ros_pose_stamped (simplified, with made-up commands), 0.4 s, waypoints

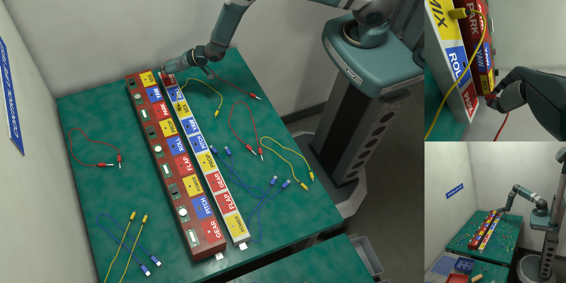R 627 -341 90, 23 -65 -72, 97 13 20, 1, tips 15 36 124, 16 59 125, 7 44 63. Base. Camera 879 729 1226, -21 -51 -83, -92 38 0
pose: {position: {x: 0.6268, y: -0.3414, z: 0.0903}, orientation: {x: 0.638, y: 0.674, z: -0.168, w: 0.332}}
gripper: {position: 0.0009}
thumb: {thumb_x: 0.0149, thumb_y: 0.0358, thumb_z: 0.1239}
index: {index_x: 0.0157, index_y: 0.0588, index_z: 0.1251}
middle: {middle_x: 0.0069, middle_y: 0.0445, middle_z: 0.0631}
base: {forward: 0.0000, left: 0.0000, turn_left: 0.000}

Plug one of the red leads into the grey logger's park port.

pose: {position: {x: 0.6285, y: -0.3449, z: 0.0872}, orientation: {x: 0.643, y: 0.671, z: -0.165, w: 0.330}}
gripper: {position: 0.0000}
thumb: {thumb_x: 0.0157, thumb_y: 0.0489, thumb_z: 0.1193}
index: {index_x: 0.0175, index_y: 0.0455, index_z: 0.1202}
middle: {middle_x: 0.0068, middle_y: 0.0445, middle_z: 0.0638}
